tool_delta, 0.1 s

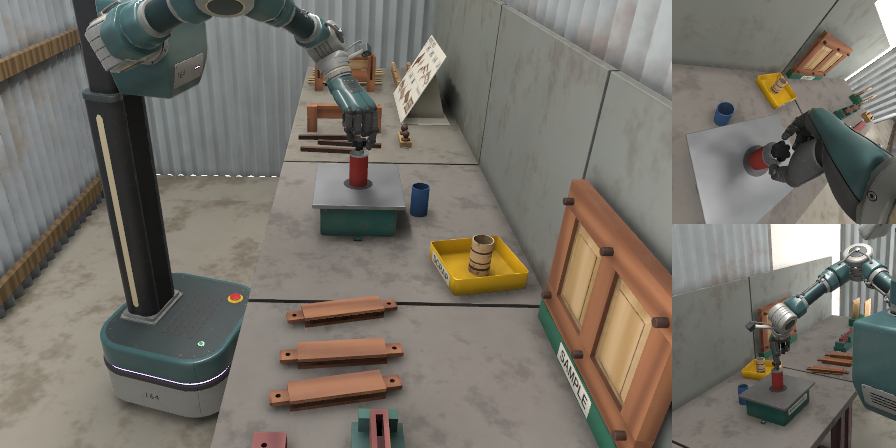R 58 441 1178, 1 100 0, 62 -1 -78, 28, tips 15 17 125, 15 76 126, 6 43 74, -10 41 65, -21 39 59. Base. Camera 634, 1 48 87, 100 -1 0

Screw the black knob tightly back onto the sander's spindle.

R499500499500499445501t500500500i500500500m500500501r500500501l500500500
